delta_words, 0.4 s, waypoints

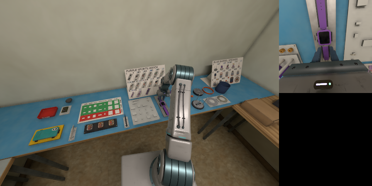R 217 729 659, 0 100 0, -97 0 -24, 28. Base. Camera 771, 0 70 72, 100 0 0

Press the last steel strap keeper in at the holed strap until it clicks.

R left 20 down 1 away 3 cw 1 open 3 B500500500
